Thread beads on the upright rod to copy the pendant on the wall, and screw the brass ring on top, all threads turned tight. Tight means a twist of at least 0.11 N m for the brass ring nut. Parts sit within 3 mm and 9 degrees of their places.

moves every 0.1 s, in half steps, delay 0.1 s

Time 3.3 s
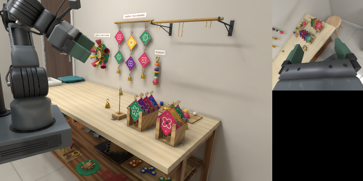C515 R462512391580555524511526404094e371481449

hold
B500500498
B500500491
B500500481
B500500471
B500500462
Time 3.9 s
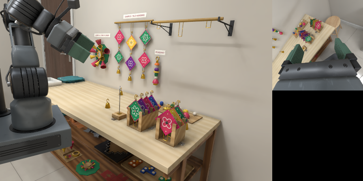C515 R462512390580555522508526404094e372481449

B500500454
R500500498 B500500446
B500500440
B500500433
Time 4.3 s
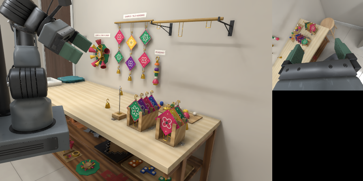C515 R459512380583555511496526403094e379481451

B500500428
B500500423
B500500419
B500500416
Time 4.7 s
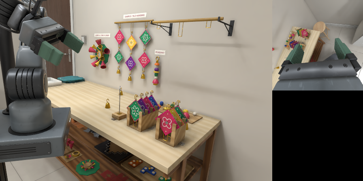C515 R453512364583555492474526407094e392481451

B500500415
B500500414
B500500415
B500500417
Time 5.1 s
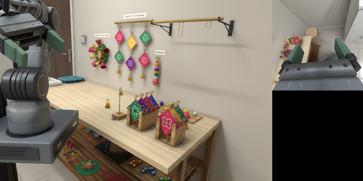C515 R442512349578555472452526416094e405481449

B500500420
B500500423
B500500427
B500500433
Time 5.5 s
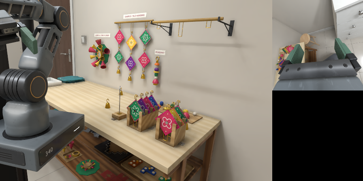C515 R429512338570555454434526430094e415481444

B500500441
B500500448
B500500456
B500500464
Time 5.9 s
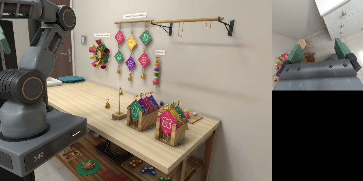C515 R417512333561555443423526442094e421481439

B500500474
B500500483
R502500500 B500500492
B507500498
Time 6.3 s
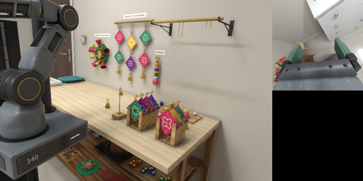C515 R413512331557555439419526447094e423481437

B521500500
B536500501
B543500501
B539500501
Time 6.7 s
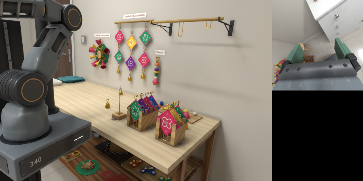C515 R419512327557555439419526447094e430481433

B525500500
B509500501
B501500506
B501500514
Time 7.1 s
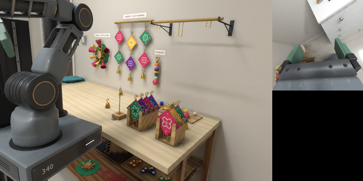C515 R430512321557555439419525447094e440481428

R502500500 B503500524
B504500532
B505500539
B507500546
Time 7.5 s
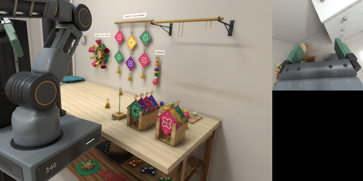C515 R435512323561555444423526441094e438481430

R502500500 B508500553
B508500560
B509501565
B510501570
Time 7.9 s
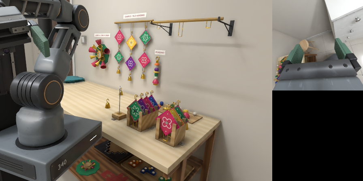C515 R449512327569555454433526430094e434481434

B510501574
B511501579
B511501582
B512501585
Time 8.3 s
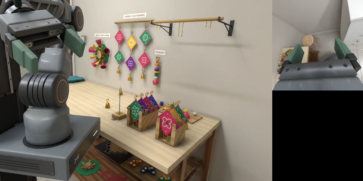C515 R464511335577555468448526419094e429481437

B512501586
R500500502 B512501587
B512501587
B512501586
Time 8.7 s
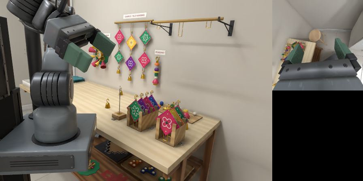C515 R482512352583555490472525407094e420481440

B512501585
B511501582
B511501579
B511501575
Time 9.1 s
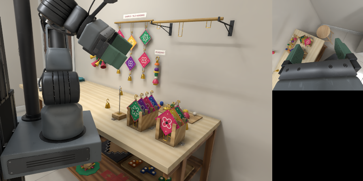C515 R494512370583555511496525403094e412481440

B510501571
B509501566
R500500498 B508501560
B507501553
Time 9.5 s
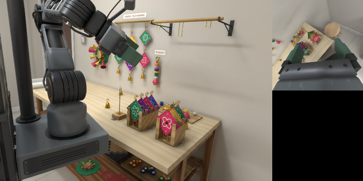C515 R500512385579555526513525404094e407481440

B506501546
B506501539
B505501532
B503501524
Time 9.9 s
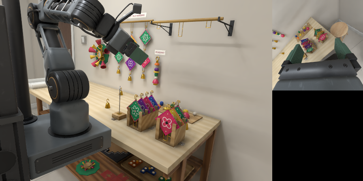C515 R502512398574555537528526407094e403481438

B502501516
R500500498 B501501508
hold
hold
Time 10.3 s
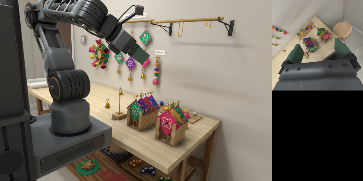C515 R503512402573555540531525408094e402481438

hold
hold
R527500493508502500466 B500500500
R558498485515502500500
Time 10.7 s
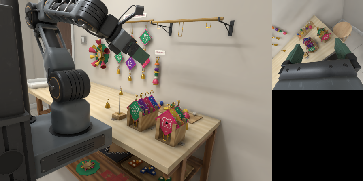C515 R503512402573555540531526409094e403479436

R592496480518504499500
R611494484517508496500
R624494491513510493500
R627494496508512492500
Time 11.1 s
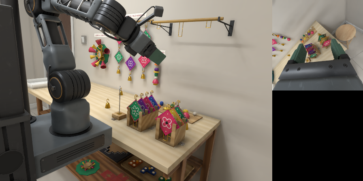C515 R523511398575549544528536411066e416468419

R625494505506514492500
R621496514506516492500
R620502525504516493500
R620506531500518494500
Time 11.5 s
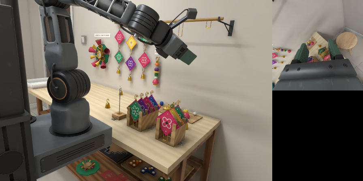C515 R549511400581544538521539410060e433464407

R616510540499518496500
R612514550500520498500
R604522558500520498500
R598528566500520500500
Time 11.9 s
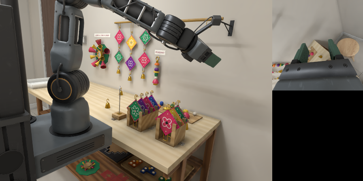C515 R573514409586542527510538408060e452465404

R587534575499520502500
R579540581497520505500
R566548588496520509500
R555552591494520510500
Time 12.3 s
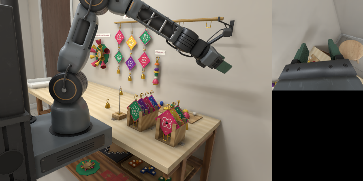C515 R591523425588546514496536407060e469470410

R541558595493520512500
R531564597493520512500
R517572597493518514500
R506576596492518517500
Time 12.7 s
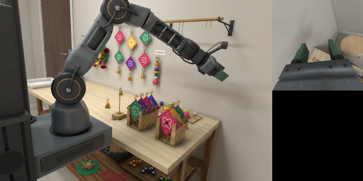C515 R598534442585553500481531407060e479476418

R493578593492516517500
R484582591490514517500
R474584585490514517500
R469586580490514519500
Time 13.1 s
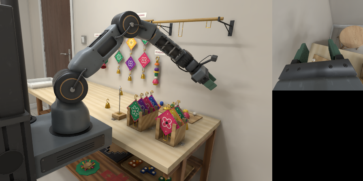C515 R597551461578562487467522408060e488487432

R461592574490514519500
R457594567488512518500
R455596559488510518500
R457598550489510515500
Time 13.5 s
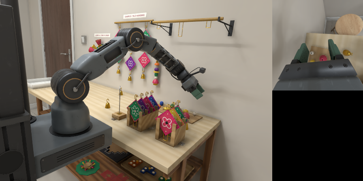C515 R588572479566570472455508411060e493503447

R467586533492508510500
R482564517495504505500
R493534506
R498512500
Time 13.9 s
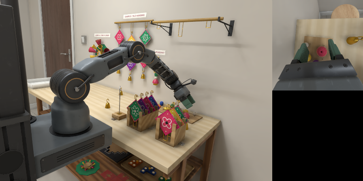C515 R582588485559573466450500413060e494513453

hold
hold
hold
hold
hold
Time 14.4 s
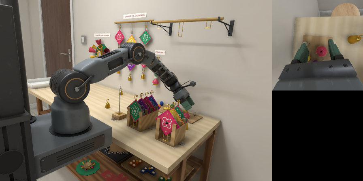C515 R582589485560573466450500413060e494512453

R493520498
R487540497
R489554499
R496552501
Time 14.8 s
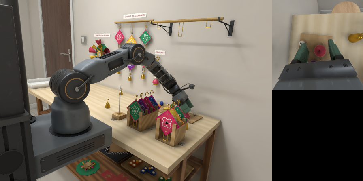C515 R580595484560573466450500413060e495515454

R500542500
R500528500500500502460
R500514500500500502460
R500506500500500500460
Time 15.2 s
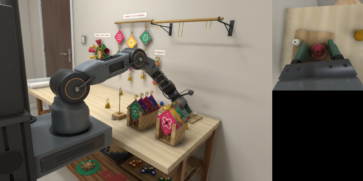C515 R580602484559573466450500413060e496519455

hold
R500500500
R500500500500500500460
R500500500500500500460
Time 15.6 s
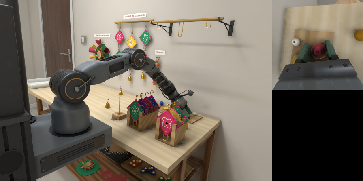C515 R580602484559573466450500413045e496519455

R500500500500500500490
R500500500500500500490
R500500500500500500490
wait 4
R500472500
R498440499
R487410499502498500500
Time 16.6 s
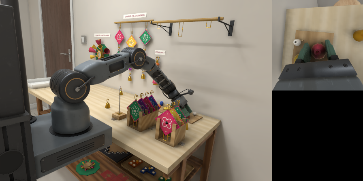C515 R580596484559573466451500413045e495515454

R475400498
R452398498500498500500
R433406497498498500500
R417416497
